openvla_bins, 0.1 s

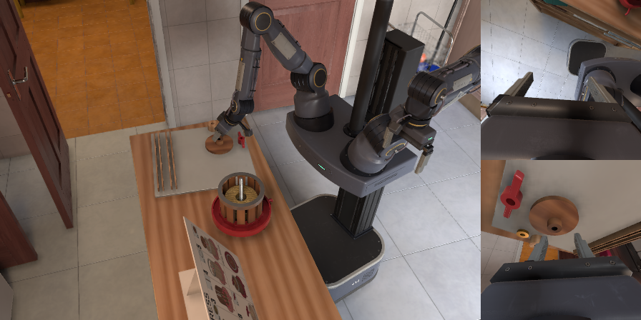R -86 -105 1763, -42 43 80, -55 58 -60, 53. L 450 -12 1202, 0 72 70, -52 -60 61, 110. Base. Camera 1233, 0 -72 -69

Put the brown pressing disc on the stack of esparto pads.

128 127 130 128 128 128 122 128 128 128 128 128 128 255 128 128 128
